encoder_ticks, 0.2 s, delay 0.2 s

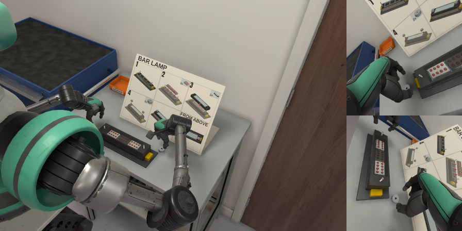R joints 30 42 -43 92 68 -55 -35, 488 -148 64, 5 1 -100, 51 86 3, 23, tips 15 20 124, 15 74 125, 6 44 74, -10 40 66, -22 39 60. L joints 6 27 -31 118 2 -79 43, 426 139 76, 0 0 -100, -100 -9 0, 28, tips 15 -17 124, 15 -76 125, 6 -44 74, -10 -40 66, -21 -39 59. Torso joints 402. Base. Camera -199 -571 939, 65 36 -67, 52 -85 5
2394,2522,1564,3091,2826,1420,1654,23,15,20,124,15,74,125,6,44,74,-10,40,66,-22,39,60,2120,2355,1698,3385,2069,1145,2543,28,15,-17,124,15,-76,125,6,-44,74,-10,-40,66,-21,-39,59,402,0,0,2048

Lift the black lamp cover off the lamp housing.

2276,2627,1616,3257,2715,1577,1796,25,15,19,124,15,74,125,6,44,74,-10,40,66,-21,39,59,2187,2265,1633,3374,2025,1057,2549,37,15,-12,124,15,-82,125,6,-44,74,-10,-40,65,-21,-39,59,403,0,0,2048
